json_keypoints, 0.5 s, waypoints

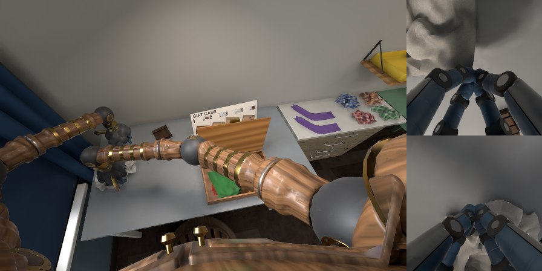R 476 365 95, 0 0 -100, 37 93 0, 0, tips 0 -8 183, 10 1 184, 0 11 180, -12 -2 177. L 694 355 96, 0 0 -100, 79 61 0, 1, tips 0 9 181, 11 1 180, -1 -11 181, -9 -1 183. Base. Camera 108 -8 956, 55 -11 -83, -19 -98 0
{"right": {"points": [476.1, 365.6, 215.5, 472.8, 356.0, 95.5, 480.2, 374.6, 95.5], "thumb": [0.0, -8.1, 182.8], "index": [9.6, 1.2, 183.6], "middle": [-0.1, 10.6, 180.1], "ring": [-12.4, -2.4, 176.6]}, "left": {"points": [694.5, 355.2, 215.8, 702.6, 361.5, 95.8, 686.2, 348.8, 95.8], "thumb": [0.0, 9.1, 180.7], "index": [11.4, 1.3, 180.1], "middle": [-0.6, -11.3, 180.7], "ring": [-9.2, -0.6, 183.0]}, "base": [0.0, 0.0, 0.000]}

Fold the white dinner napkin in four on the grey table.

{"right": {"points": [476.1, 365.5, 270.7, 472.8, 356.0, 150.7, 480.1, 374.6, 150.7], "thumb": [0.0, 14.9, 170.3], "index": [-20.3, 0.3, 166.3], "middle": [0.0, -13.5, 164.2], "ring": [4.4, 0.5, 166.3]}, "left": {"points": [694.9, 354.9, 269.9, 702.7, 360.8, 149.9, 686.9, 348.6, 149.9], "thumb": [0.0, -9.2, 170.0], "index": [-13.7, 0.2, 164.2], "middle": [0.1, 13.7, 165.2], "ring": [19.6, 0.4, 165.7]}, "base": [0.0, 0.1, 0.000]}
